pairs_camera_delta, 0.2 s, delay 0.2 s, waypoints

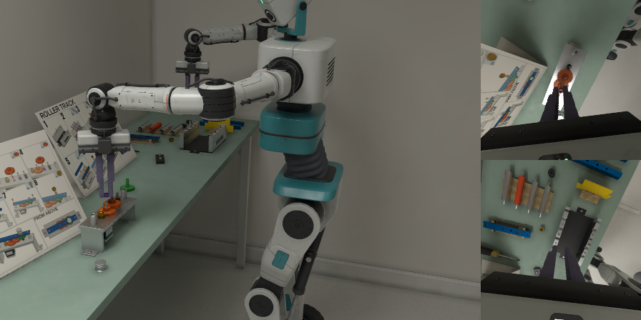R -196 -238 2249, -4 94 33, 100 6 -5, 20. L -357 84 1472, -4 94 33, 96 -5 27, 11. Base. Camera 719, 4 -94 -33

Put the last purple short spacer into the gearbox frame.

R: position x=+0 y=+0 z=+1 rotation rx=+0.1 ry=+0.3 rz=+0.0 | L: position x=+0 y=+13 z=+4 rotation rx=+0.0 ry=-0.1 rz=-0.1 grip=-11 | base forward=+0 left=+0 turn_left=+0.0
